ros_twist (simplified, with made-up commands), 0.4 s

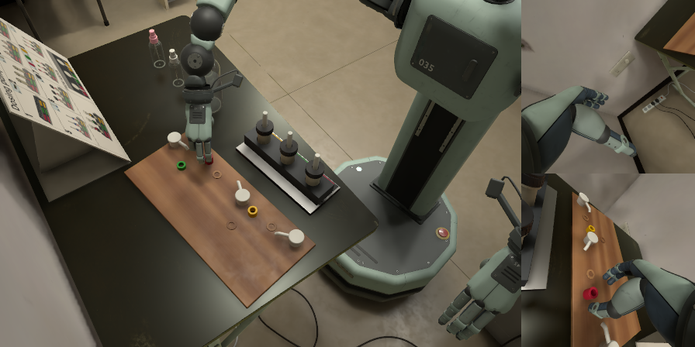R 523 -295 59, -1 -1 -100, 71 71 -1, 45, tips 13 10 105, 20 68 105, 5 68 105, -8 34 56. L 487 281 216, 0 0 -100, -100 0 0, 81, tips 13 10 103, 18 -89 104, 3 -89 105, -11 -90 102. Base. Camera 845 209 827, -39 -40 -83, -73 69 1

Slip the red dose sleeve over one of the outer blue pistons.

right_twist: {linear: {x: 0.001, y: 0.001, z: -0.012}, angular: {x: 0.01, y: -0.01, z: -0.01}}
right_gripper: {position: 0.045}
right_thumb: {thumb_x: 0.000, thumb_y: 0.000, thumb_z: 0.000}
right_index: {index_x: 0.000, index_y: -0.004, index_z: 0.000}
right_middle: {middle_x: 0.000, middle_y: -0.003, middle_z: 0.000}
right_ring: {ring_x: 0.000, ring_y: 0.000, ring_z: 0.000}
left_twist: {linear: {x: 0.000, y: 0.000, z: 0.000}, angular: {x: 0.00, y: 0.00, z: 0.00}}
left_gripper: {position: 0.081}
left_thumb: {thumb_x: 0.000, thumb_y: 0.000, thumb_z: 0.000}
left_index: {index_x: 0.000, index_y: 0.000, index_z: 0.000}
left_middle: {middle_x: 0.000, middle_y: 0.000, middle_z: 0.000}
left_ring: {ring_x: 0.000, ring_y: 0.000, ring_z: 0.000}
cmd_vel: {linear: {x: 0.000, y: 0.000}, angular: {z: 0.000}}
